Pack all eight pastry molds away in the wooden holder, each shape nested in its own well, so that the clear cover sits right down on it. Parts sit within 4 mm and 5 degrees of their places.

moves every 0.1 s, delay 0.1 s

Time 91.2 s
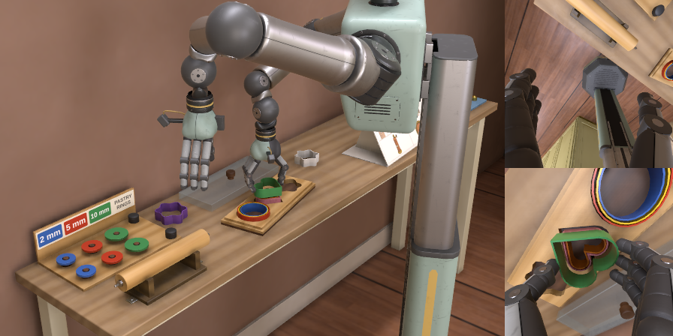C526 R510751739500600500403500476072t500452645i523542647m500542647r477536646e551652794 L471684622500600499519501598126t500576645i523426647m500426647r477426647e493586558

R500500500500501500500
hold
R501499499
hold
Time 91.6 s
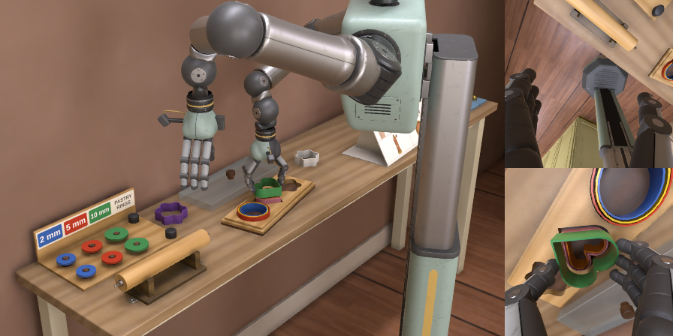C526 R510751739500600500403500476072t500452645i523542647m500542647r477536646e551652794 L471684622500600499519501598126t500576645i523426647m500426647r477426647e493586558

R502501500
R502503500e498498500
R502504500
R501504499
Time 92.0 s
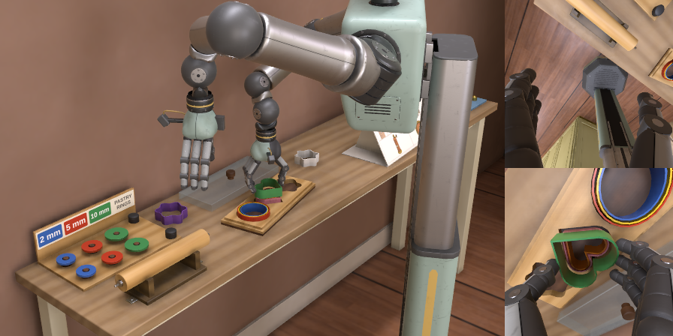C526 R510752739500600500403500476072t500452645i523542647m500542647r477536646e550652794 L472684622500600499519501598126t500576645i523426647m500426647r477426647e493586558

R501508499
R501512500
R501513500
R500511500
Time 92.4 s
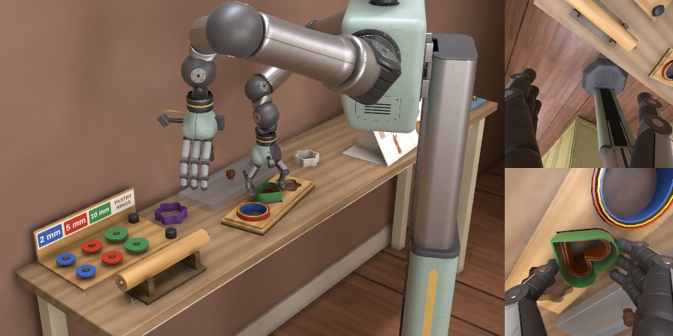C526 R510756739500600500403500476072t500452645i523542647m500542647r477536646e550653793 L471684622500600499519501598126t500576645i523426647m500426647r477426647e493586558

R501508500
R501505499
hold
hold
